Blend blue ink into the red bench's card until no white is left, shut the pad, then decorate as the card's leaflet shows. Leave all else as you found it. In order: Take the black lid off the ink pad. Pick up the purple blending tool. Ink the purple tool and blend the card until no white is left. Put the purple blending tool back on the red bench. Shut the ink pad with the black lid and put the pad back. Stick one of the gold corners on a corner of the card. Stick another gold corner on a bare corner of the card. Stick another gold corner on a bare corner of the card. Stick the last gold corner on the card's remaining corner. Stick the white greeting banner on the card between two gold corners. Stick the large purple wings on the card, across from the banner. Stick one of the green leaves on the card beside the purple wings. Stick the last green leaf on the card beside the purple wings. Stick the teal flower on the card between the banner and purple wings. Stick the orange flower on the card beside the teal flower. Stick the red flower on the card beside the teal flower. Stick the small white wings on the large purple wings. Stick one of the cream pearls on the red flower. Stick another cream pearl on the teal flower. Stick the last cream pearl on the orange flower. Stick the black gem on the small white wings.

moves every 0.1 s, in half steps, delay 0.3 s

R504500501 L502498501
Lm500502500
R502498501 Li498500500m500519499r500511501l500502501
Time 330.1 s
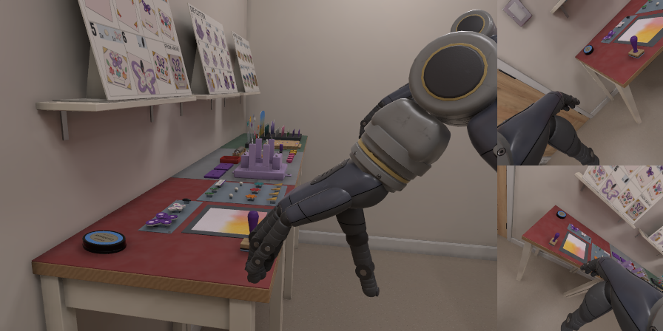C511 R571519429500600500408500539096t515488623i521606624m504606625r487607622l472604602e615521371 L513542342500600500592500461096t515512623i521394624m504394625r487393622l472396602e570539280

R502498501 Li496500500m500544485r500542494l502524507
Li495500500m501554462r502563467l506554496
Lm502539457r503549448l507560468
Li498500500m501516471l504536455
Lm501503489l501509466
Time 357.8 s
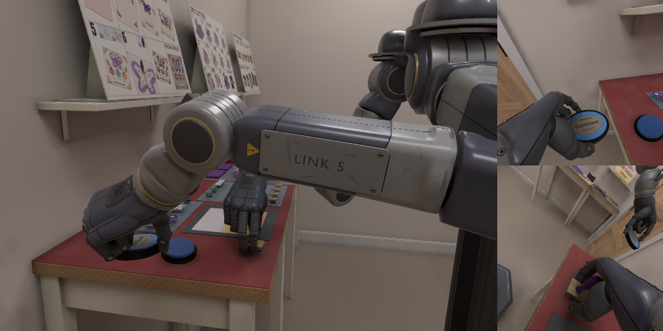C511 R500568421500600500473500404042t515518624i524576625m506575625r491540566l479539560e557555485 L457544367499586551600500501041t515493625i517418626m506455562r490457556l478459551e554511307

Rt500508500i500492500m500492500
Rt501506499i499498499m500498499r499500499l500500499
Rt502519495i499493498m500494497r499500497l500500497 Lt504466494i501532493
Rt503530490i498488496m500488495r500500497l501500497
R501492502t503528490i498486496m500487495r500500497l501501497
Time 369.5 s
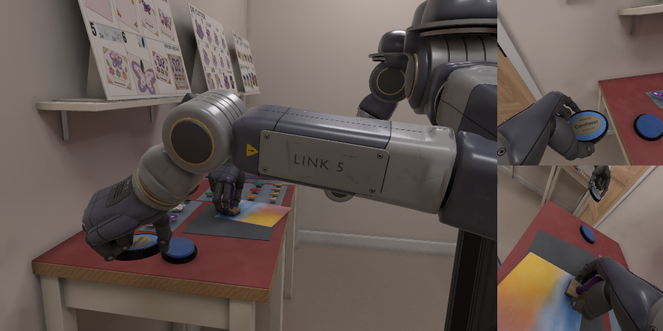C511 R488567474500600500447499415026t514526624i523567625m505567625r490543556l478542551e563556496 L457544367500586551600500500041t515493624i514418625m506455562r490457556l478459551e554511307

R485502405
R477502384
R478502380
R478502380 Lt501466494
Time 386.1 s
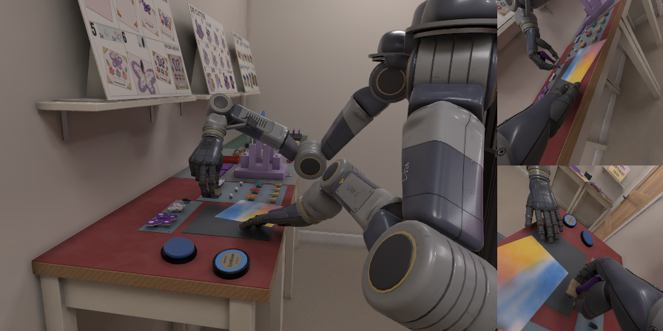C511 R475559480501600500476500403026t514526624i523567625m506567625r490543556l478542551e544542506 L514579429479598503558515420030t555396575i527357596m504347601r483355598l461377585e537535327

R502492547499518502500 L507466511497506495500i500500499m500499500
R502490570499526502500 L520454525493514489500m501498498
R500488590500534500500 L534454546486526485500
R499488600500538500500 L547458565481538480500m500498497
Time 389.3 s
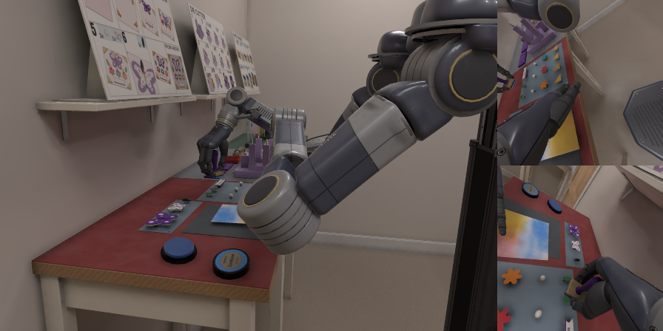C511 R474554517500600500433500426026t514526624i523567625m506567625r490543556l478542551e550541516 L521568457501597474505474403030t555396575i527357597m504347602r483355598l461377585e507534372

hold
hold
hold
L501490498
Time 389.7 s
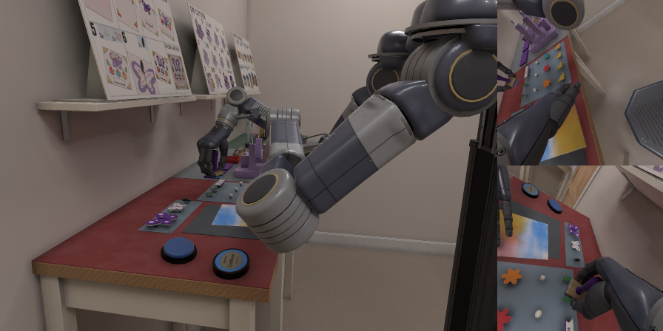C511 R474554517500600500433500426026t514526624i523567625m506567625r490543556l478542551e550541516 L518567458501597474505474403030t555396575i527357597m504347602r483355598l461377585e507534372

L500480500498500499500
L495470511490500499500
L487462523481500500500
L481466536473500500500
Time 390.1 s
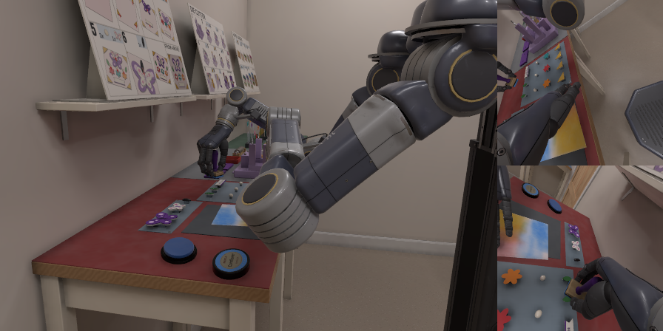C511 R474554517500600500433500426026t514526624i523567625m506567625r490543556l478542551e550541516 L518567458501597474505474403030t555396575i527357597m504347602r483355598l461377585e507534373

L481478542469500499500
L489494530480500498500
L497508510
L499510498499500502500
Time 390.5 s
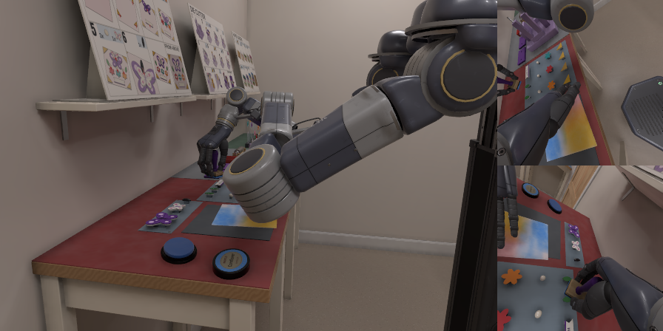C511 R474554517500600500433500426026t514526624i523567625m506567625r490543556l478542551e550541516 L515560462501592462505462408030t555396575i527357597m504347602r483355598l461377585e501525385

hold
hold
hold
L502502494501500498500
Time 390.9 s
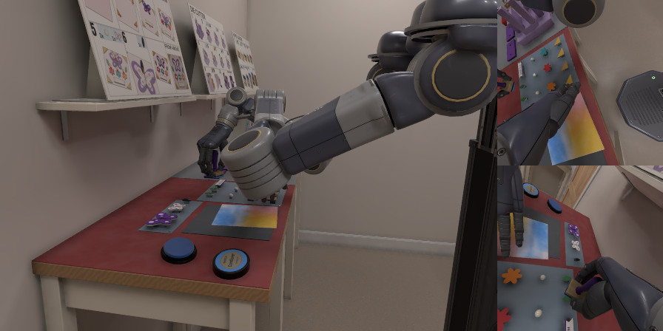C511 R474554517500600500433500426026t514526624i523567625m506567625r490543556l478542551e550541516 L514560466502588453505453412030t555396575i527357597m504347602r483355598l461377585e500521393

L504504489e498500487
L502504488
L499504489
L497502489
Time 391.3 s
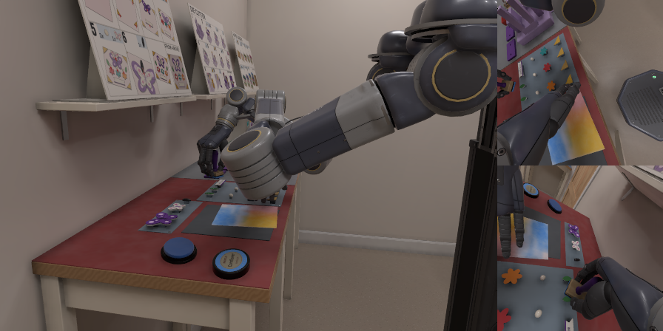C511 R474554518500600500433500426026t514526624i523567625m506567625r490543556l478542551e550541516 L514561466502588453504453412030t555396575i527357597m504347602r483355598l461377585e500521393

L496500484
L495500482
L493500481
L495498482
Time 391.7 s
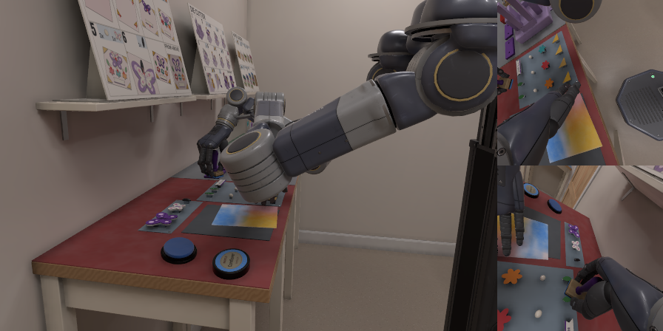C511 R474554517500600500433500426026t514526624i523567625m506567625r490543556l478542551e550541516 L513562464503588453504453412030t555396575i527357597m504347602r483355598l461377585e500522390

Rt503530489i499486495m499485493 L496498484
L498498487
L496498486
Ri499486496m500486494 L495498484
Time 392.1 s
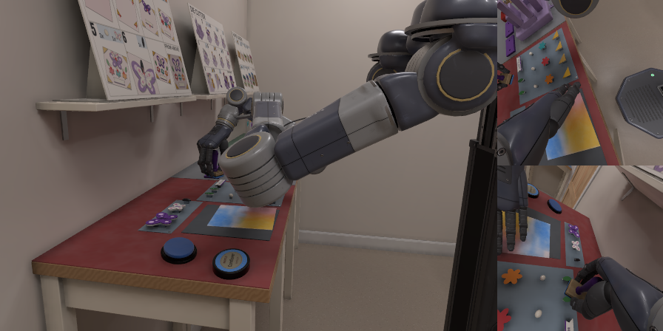C511 R474554517500600500433500426026t514526624i523567625m506567625r490543556l478542551e550541516 L512562460503588453504453412030t555396575i527357597m504347602r483355598l461377585e500523387

L496500484
L496500484
L495498484
L496498486
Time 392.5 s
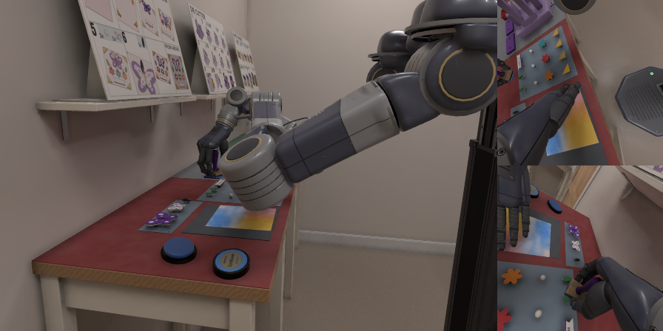C511 R474554517500600500433500426026t514526624i524567625m505567625r490543556l478542551e550541516 L511561457503588453504453412030t555396575i527357597m504347602r483355598l461377585e500523384

L499500489
L500500492
hold
hold
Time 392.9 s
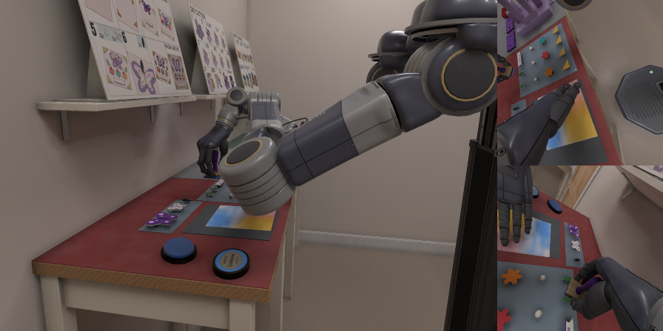C511 R474554517500600500433500426026t514526624i524567625m505567625r490543556l478542551e550541516 L510561454503588453504453412030t555396575i527357597m504347602r483355598l461377585e500524381

hold
L501482498
L499468491502496499500
L486466464512476489500e502506453
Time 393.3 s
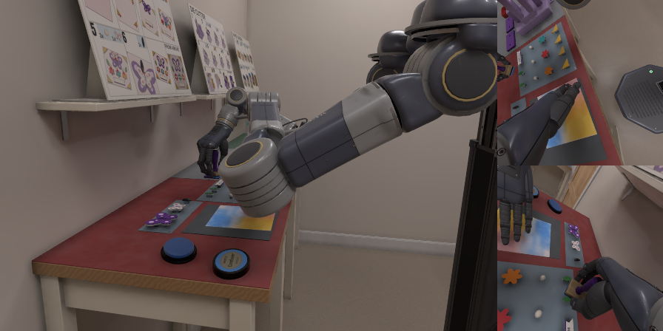C511 R474554517500600500433500426026t514526624i524567625m505567625r490543556l478542551e550541516 L509561454503588453504453412030t555396575i527357597m504347602r483355598l461377585e500524381

R501498496 L472474435522452482500e523532405
R503498484500494500500 L461488409530434478500
R507500469500486500500 L458502397536424478500
R516504448500476500500 L459508393541420481500
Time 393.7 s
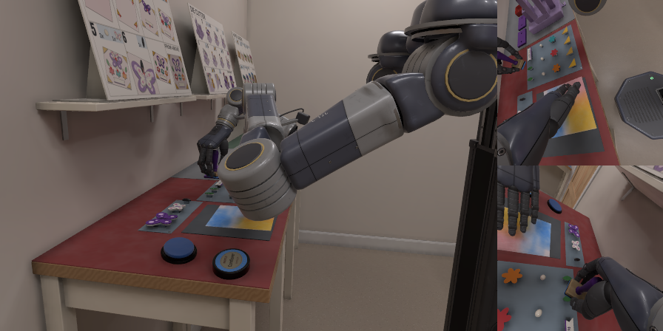C511 R474554518500600500433500426026t514526624i524567625m505567625r490543556l478542551e550541516 L507556449513591459513458410030t555396575i527357597m504347602r483355598l461377585e500524376

R519506432500468500500 L464508397541420488500
R522510421500462500500 L468508405537424495500e665580465
R522510415500458500500 L472510412532428497500e662570512
R520514422500462500500 L477510424529436501500e646560555
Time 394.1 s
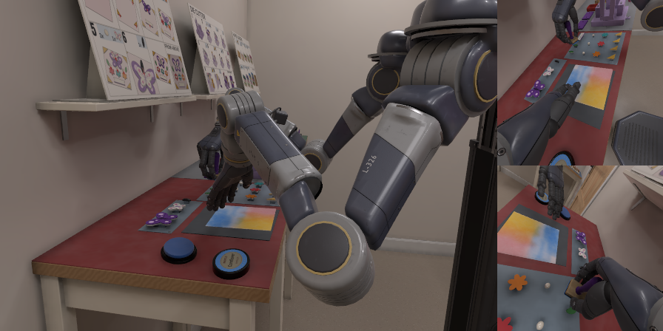C511 R476555509500600500443500418026t514526624i524567625m505567625r490543556l478542551e550542514 L499556429538592503558478422030t555396575i527357597m504347602r483355598l461377585e521541350

R515518444498472499500 L483508440522450503500e613544583
R511522464498482499500 L487508452516460503500
R509522471500486500500 L489508459513464504500
R508524475500488500500 L491504462513466506500
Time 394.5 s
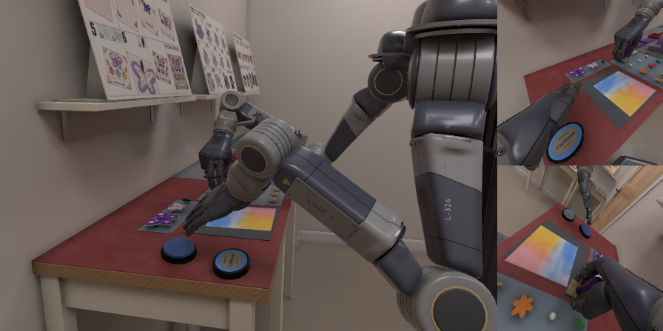C511 R480558492500600500469500405026t514526624i524567625m505567625r490543556l478542551e549545510 L493557413527586544590494458030t555396575i527357597m504347602r483355598l461377585e557557352

R506524487 L493504467511470505500e517494637
R503522497 L499506477508480502500e510490576
L502506488504492501500
L502502494500498500500
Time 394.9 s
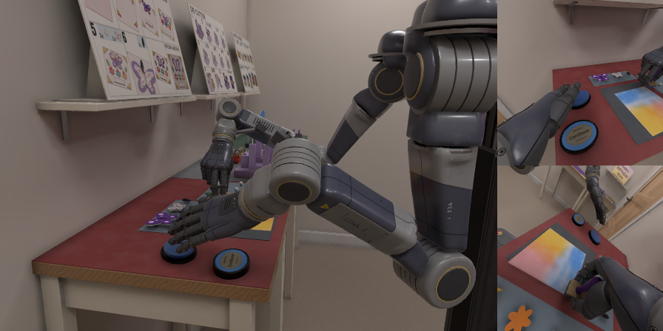C511 R482563486500600500479500402026t514526624i524567625m505567625r490543556l478542551e550546507 L489558404509580560599501484030t555396575i527357597m504347602r483355598l461377585e571562382

hold
hold
hold
hold
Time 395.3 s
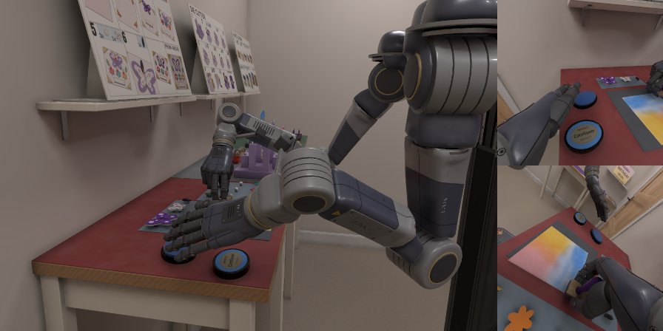C511 R482565486500600500479500402026t514526624i524567625m505567625r490543556l478542551e551547506 L489559402504578562600502491030t555396575i527357597m504347602r483355598l461377585e572560393

Lt509506503i498503505m500506506r500501501
Lt522529518i494513514m499540523r500520515l500506506
Lt516559536i491523519m500587511r504570520l504536519
Lt483582544i491531520m502594472r507597486l514573504
Lt445584531i495524513m502560453r506574450l517572470
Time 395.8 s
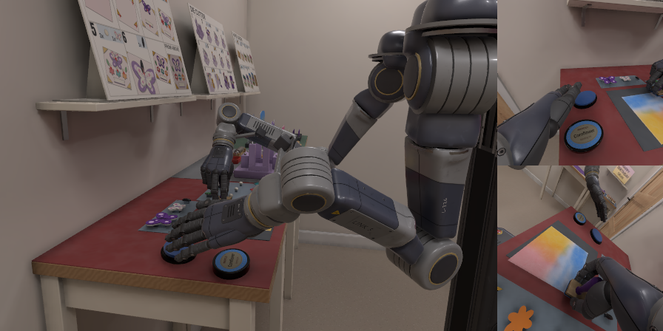C511 R482565486500600500479500402026t514526624i524567625m505567625r490543556l478542551e551547506 L489559402504579562600502491030t561400577i525358599m504352607r483357599l461378585e572561393

Lt446556512m502520466r504531456l507541458
Lt470528499r501504481
Lt491512497m500501494r500500494l503500491
Lt494505498r500499495l501500497
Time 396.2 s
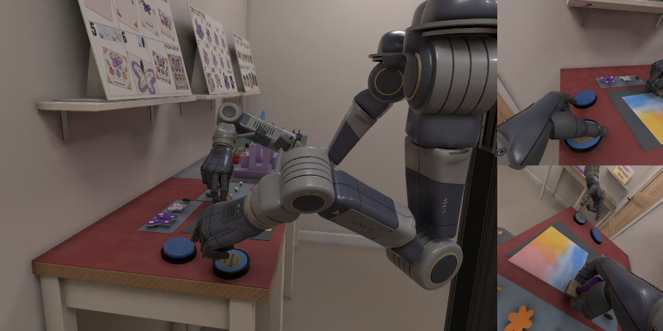C511 R482565486500600500479500402026t514526624i524567625m505567625r490543556l478542551e551547506 L489559402504579562600502491056t538494626i515391623m506454584r490459578l473460577e572561393

Lm500500497
hold
hold
hold
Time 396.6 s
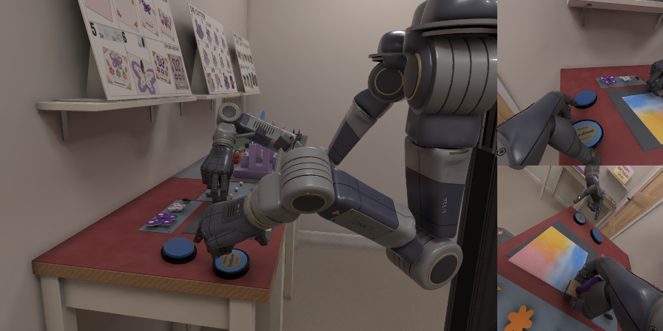C511 R482565486500600500479500402026t514526624i524567625m505567625r490543556l478542551e551547506 L489559402504579562600502491071t517512623i515394624m506456575r490460567l478461560e572561393

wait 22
R502506501 Lt500492502i500508502
R502512501 Lt500489503i500510503
R502512501 Lt500480503i500518504m500500498r500500498l500500498
R501508496 L502502499t500496501i500503501m501500500r500501500l501500500
R498502479 L502508499t500489501i500511501m500500498r500500498l501500499
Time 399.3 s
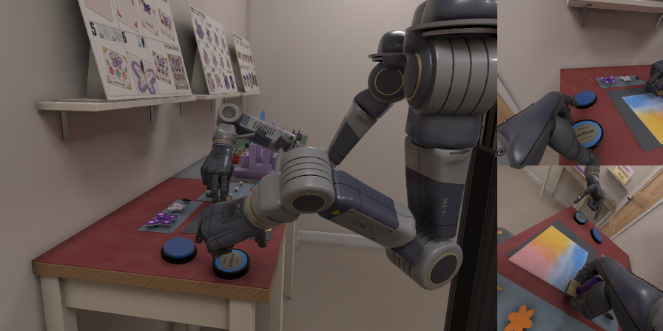C511 R482566486500600500479500402026t514526624i524567625m505567625r490543556l478542551e551547506 L489559402504579562600502491065t515508624i515399625m506456574r490459566l479461560e572561393

R496502465500498500500 L502518499500498500500t501480500i501521500m500500497r500500497l501500497e508496515
R499502491 L501532496t501472499i501528499l501500497e513492525
R509502524i498485496m501487495 L501540496499498502500t499513498i499486497m500500502r500500502l500500502e514488536
R530502524 L502536499t499504499i499495499m500500502r500500502l500500502
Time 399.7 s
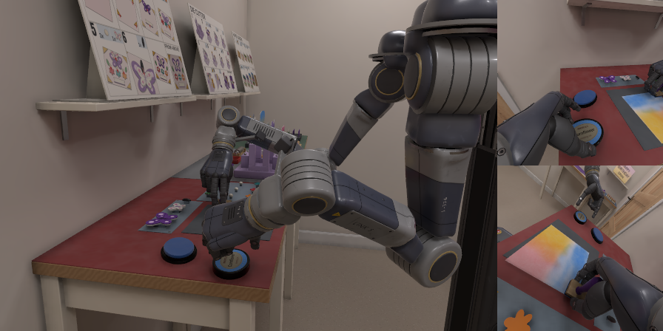C511 R481567484500600500479500402026t514526624i524567625m505567625r490543556l478542551e552548506 L489560402504578562600502491044t515493626i515413628m506456573r490460565l479461559e572560394

R540502506 L504524501t499504498i499497498m500500502r500500502
R511502499 L504520499t493507498i500499498m500500502r500500501l500500501
R472502496 L502516501498500499500t489519499i500485499
R462502459 Lt488526498i500482499m500500501
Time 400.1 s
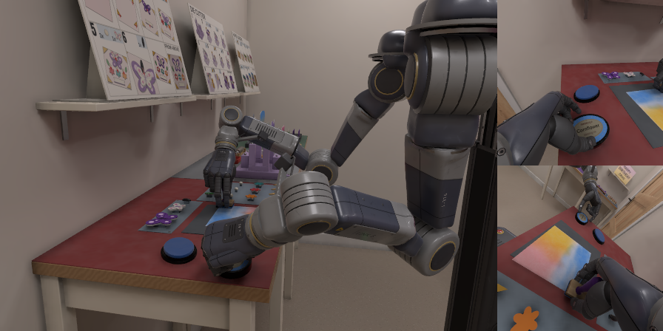C511 R485567486499600500479500402026t514526624i524567625m507567625r490543556l478542551e553548506 L489566401503578562600502492032t523484625i515419627m506456573r490460565l479461559e575558400

R475502419 Lt485527497i500488499
R484502395 Lt483522496i500498500
R486502389t505531488 Lt487510497
R486502389e481496473 Lt500495502
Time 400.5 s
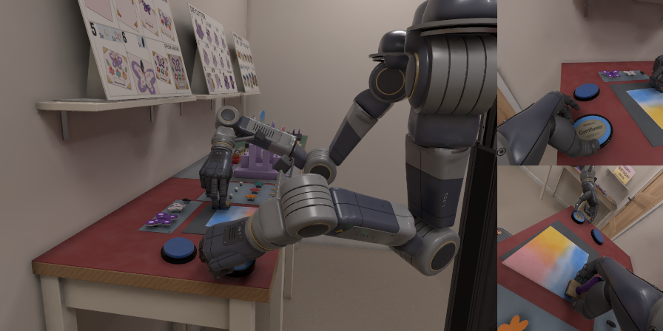C511 R480567481500600500479500402026t514526624i524566625m507567625r490543556l478542551e551548505 L489568402504578562600501492054t524499624i515404625m506457575r490460566l479461560e575558400

R492502397 L501498498t502490503i500501500
R522502429 Lt503488503
R555502463 Lt502490502
R573502480 Lt501492501
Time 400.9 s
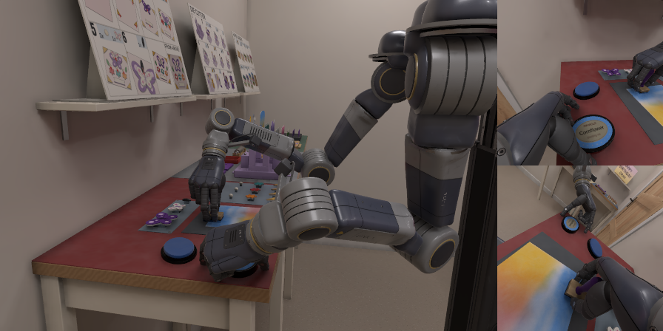C511 R477567458500600500479500402026t514526624i524567625m507567625r490543556l478542551e547547499 L489569402503579562600502492066t511512622i515404625m506457574r490460566l479461560e575558402

R573502495 Lt501494501
R552502537 Lt500496500
R530502580
R520502605 Lt499499500
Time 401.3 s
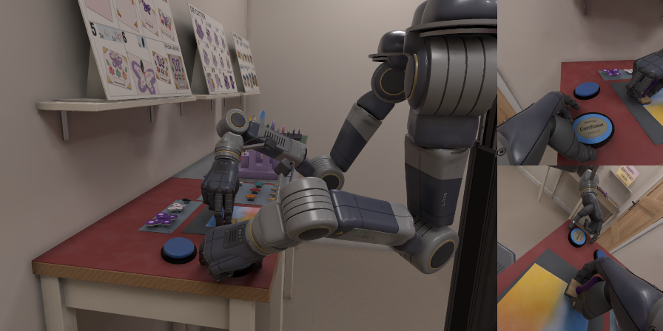C511 R487567450499600500479500402026t514526624i524567625m507567625r490543556l478542551e552552495 L489569401503579562600502492055t515501625i515405625m506457575r490460566l479461560e575558401

R519502608 Lt499501500
R521502609
R515504603 Lt500502500
R483502568
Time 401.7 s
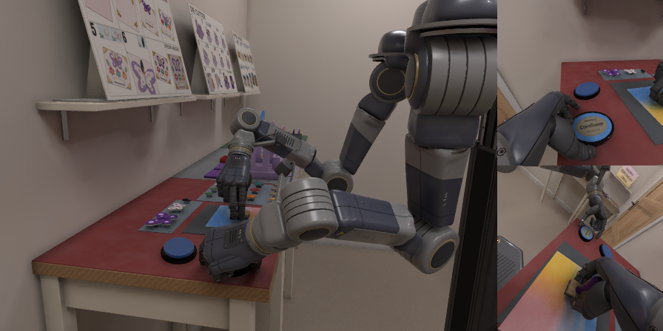C511 R494567467499600499479499402026t515527624i524567626m507568625r490543556l478542551e560555498 L489569401503579562600502492053t515499625i515405625m506457574r490460566l479461560e575558402

R450502535t505530489i497484494m499485494 Lt499502500
R433502515 Lt500502500
R434502505
R461502471
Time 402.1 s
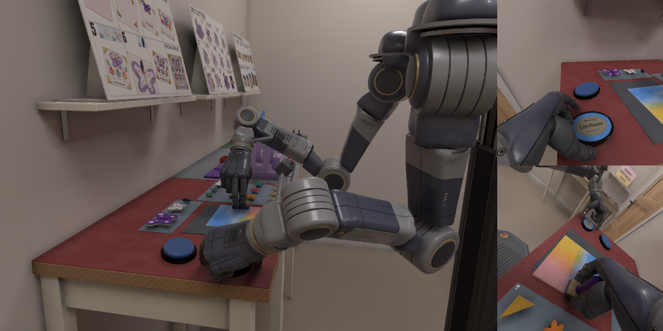C511 R493567485500600499479499402026t515527624i524567626m507568625r490543556l478542551e561554503 L489569402503579562600502492055t515500625i515405625m506457574r490460566l479461560e575558401

R490502443
R504502453t501530489m499487495
R504500480 Lt499500499
hold
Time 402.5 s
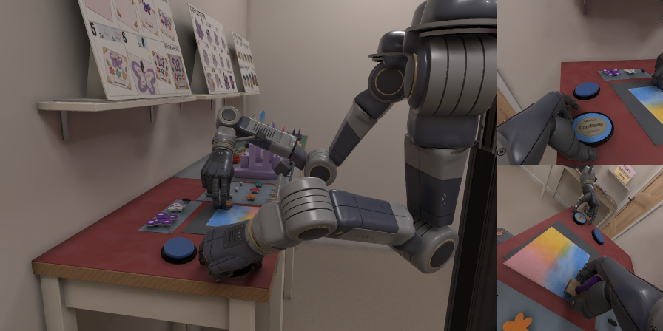C511 R482568482500600500480500402026t518526624i523568625m506567625r490543556l478542551e552548505 L489569402503579561600502492056t515502625i515405625m506457574r490460566l479461560e575558402

hold
R525502506500502500500 L503500503500504500500
R544502507 L506498508500508500500t500500501
R533504473 L507498511500512500500
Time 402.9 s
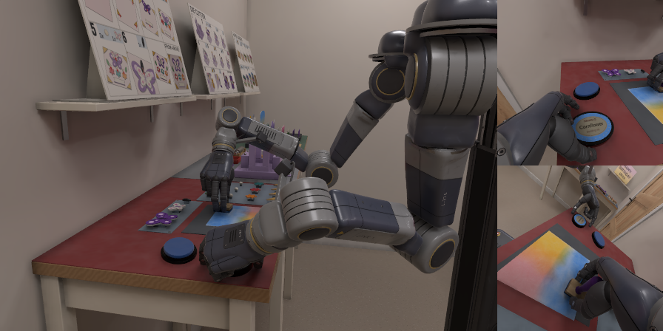C511 R482568478500600500479500402026t517526624i523568625m506567625r490543556l478542551e552549503 L489569402503579561600502492056t515502624i515405625m506457574r490460566l479461560e575558402

R513504431 L507500511500512500500
R506502406
R508502400
R508502406t502530489i499485496
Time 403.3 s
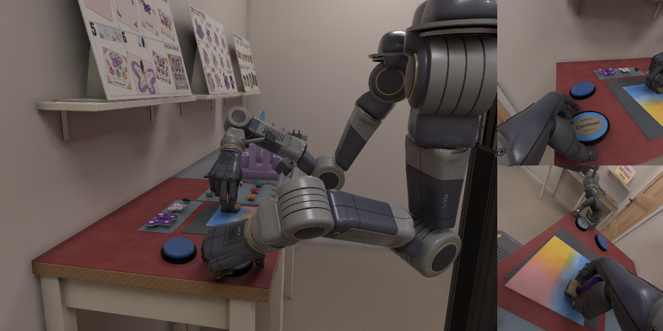C511 R488568475499600500478500402026t516526624i523567625m506567625r490543556l478542551e556552502 L490568403507579561599502486057t515502625i515405625m506457574r490460566l479461560e575559399

R502502419
R476502455 Lt500500499
R451502489
R439502507
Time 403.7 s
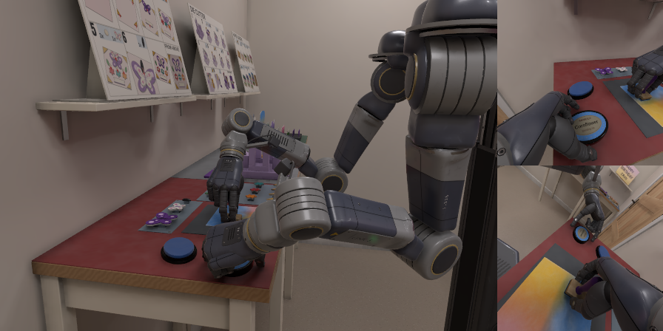C511 R488567455500600500478500402026t516526624i523567625m506567625r490543556l478542551e556553496 L490569404508579561599502484057t515502625i515405625m506457575r490460566l479461560e575559398

R445502510
R470498516499502502500 L502498501
R501494525
R529492549 Lt500500501
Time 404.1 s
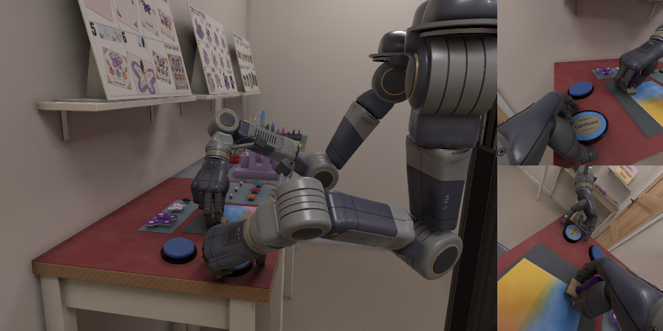C511 R478568452500600500479500402026t516526624i524568625m506567625r490543556l478542551e548549495 L490569404508579561599502484056t515502624i515405625m506457574r490460566l479461560e575559398

R549492572
R559496587
R560498590e546516527
R554502583
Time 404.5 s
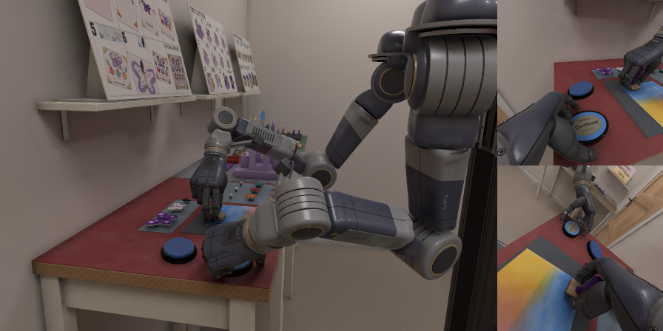C511 R480567460500600500478500403026t515526624i524568625m506567625r490543556l478542551e548549497 L490569404508579561599502484057t515502624i515405625m506457574r490460566l479461560e575559398

R543508572
R527508542
R510506507
R496504459
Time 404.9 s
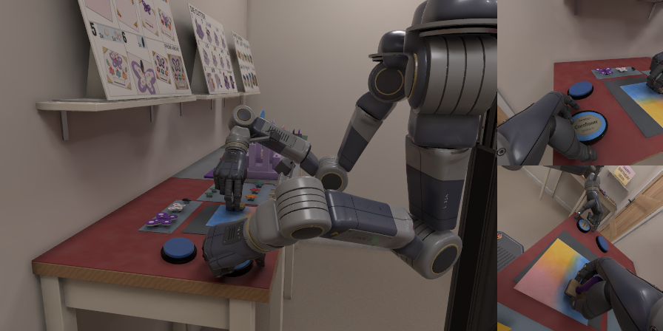C511 R492567479499600499478499403026t515526624i524568625m506567625r490543556l478542551e559553502 L490569404508579561599502484057t515502625i515405625m506457574r490460566l479461560e575559398

R487504419
R485504399
R487502393
R491502393
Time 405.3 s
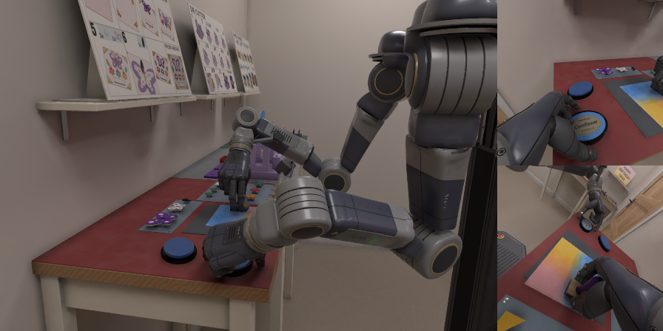C511 R493568477499600500478499403026t515526624i524567625m506567625r490543556l478542551e561554502 L490569404508579561599502484057t515502625i515405625m506457575r490460566l479461560e575559398

R492502403
R473502444
R448502486
R433502509
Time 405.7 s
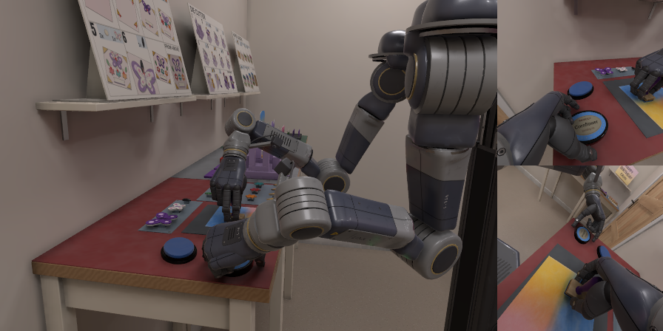C511 R490567455500600500478500402026t515526624i524567625m506567625r490543556l478542551e557554496 L490569404508579561599502484057t515502625i515405625m506457575r490460566l479461560e575559398

R435502514
R466498517
R502494521
R532492545
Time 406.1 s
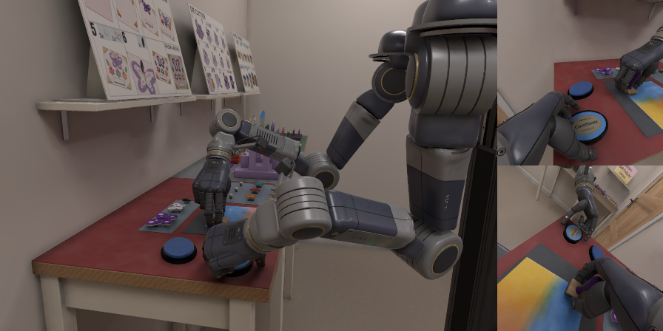C511 R479567453500600500478500402026t515526624i524567625m506567625r490543556l478542551e549549496 L490569404508579561599502484057t515502625i515405625m506457575r490460566l479461560e575559398

R552492570
R558496583
R556498584
R542504575
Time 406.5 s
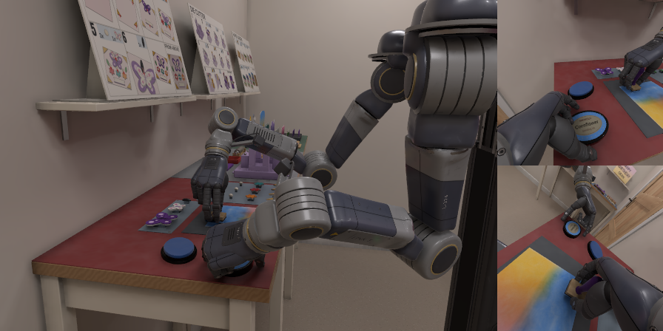C511 R480567460500600500478500402026t515526624i524567625m506567625r490543556l478542551e549549498 L490569404508579561599502484057t515502625i515405625m506457575r490460566l479461560e575559398

R527508561
R514506536
R506506506
R499504462
